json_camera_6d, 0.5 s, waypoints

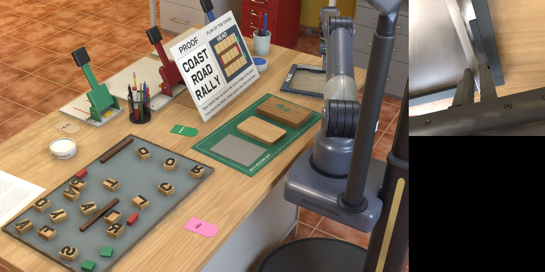R 502 -289 2412, 5 83 55, 34 -53 77, 11. Base. Camera 1189, 0 -82 -57
{"arm": {"position": [0.502, -0.289, 2.412], "rotation": [-0.939, -0.152, 0.309, 0.341, -0.535, 0.773], "gripper": 0.011}, "base": [0.000, 0.000, 0.000]}

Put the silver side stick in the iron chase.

{"arm": {"position": [0.499, -0.279, 2.421], "rotation": [-0.941, -0.155, 0.302, 0.337, -0.537, 0.773], "gripper": 0.000}, "base": [0.000, 0.000, 0.000]}
